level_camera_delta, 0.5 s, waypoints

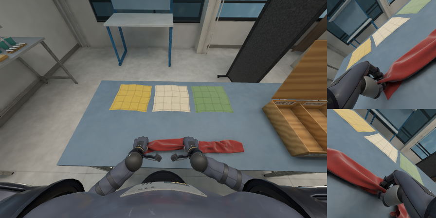R 134 686 204, 0 100 6, 1 -6 100, 0, tips 16 42 122, 21 57 125, 4 57 124, -13 54 121, -28 56 109. L -108 686 204, 0 100 6, -1 6 -100, 0, tips 16 -43 121, 21 -58 124, 4 -58 124, -13 -56 122, -28 -58 110. Base. Head 0 54. Camera 715, 0 81 58, 100 0 0

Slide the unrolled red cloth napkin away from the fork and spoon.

R501465509491500500500t501510497i499491497m501497499r500498500l500497500 L499465512491500500499t501491498i500507498m500503500r500501500l501502500 B500500500 E500500
